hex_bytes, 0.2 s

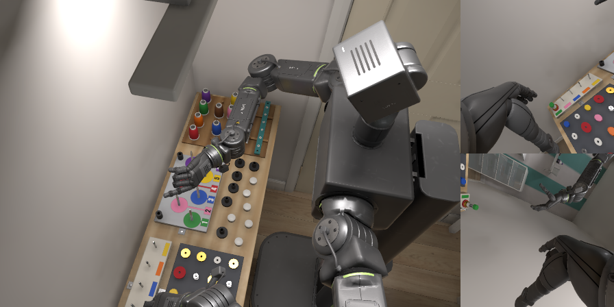R -158 838 470, -97 23 -9, 1 -33 -94, 61, tips 13 -11 103, 13 89 104, 5 36 62, -8 34 56, -18 32 50. L -122 858 161, 0 100 0, 98 0 -21, 81, tips 13 10 103, 18 -89 104, 3 -89 105, -11 -90 102, -24 -88 86. Base. Camera 1201, 0 83 56, 100 0 0

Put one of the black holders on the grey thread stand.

A464D185CBD1BC5B523ED8008008008008008008008008008008008008008008008057FF7FF800800800000800800800800800800800800800800800800800800800800800800
